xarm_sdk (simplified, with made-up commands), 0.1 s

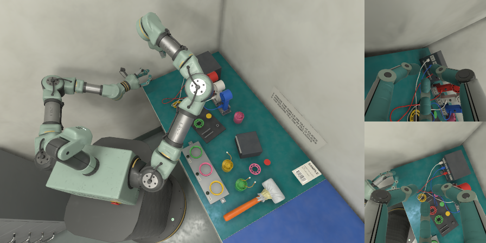R 613 -145 443, 51 5 -86, -19 -97 -17, 30, tips 0 -23 146, 19 11 146, -20 12 146. L 659 6 185, 81 -52 -25, 21 -14 97, 21, tips 0 18 147, 16 -9 146, -16 -9 147. Base. Camera -101 -413 1116, 44 15 -88, 16 -98 -8
right.set_servo_cartesian([613.2, -145.4, 442.5, -168.7, -29.2, -16.8])
right.set_gripper_position(179)
right.move_thumb(0.0, -23.5, 146.3)
right.move_index(19.5, 11.3, 146.3)
right.move_middle(-19.8, 11.6, 146.4)
left.set_servo_cartesian([659.0, 5.9, 184.8, 104.7, -0.1, 57.3])
left.set_gripper_position(124)
left.move_thumb(0.0, 18.4, 146.6)
left.move_index(16.1, -9.0, 146.4)
left.move_middle(-15.9, -8.7, 146.6)
base.move(0.0, 0.0, 0.0)

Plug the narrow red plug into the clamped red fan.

right.set_servo_cartesian([607.5, -150.9, 412.3, -168.5, -24.3, -25.1])
right.set_gripper_position(334)
right.move_thumb(0.0, -39.7, 146.3)
right.move_index(34.2, 19.4, 146.3)
right.move_middle(-34.5, 19.7, 146.4)
left.set_servo_cartesian([649.7, 2.5, 192.8, 104.1, -1.8, 55.5])
left.set_gripper_position(123)
left.move_index(16.5, -9.5, 146.6)
left.move_middle(-15.9, -8.6, 146.5)
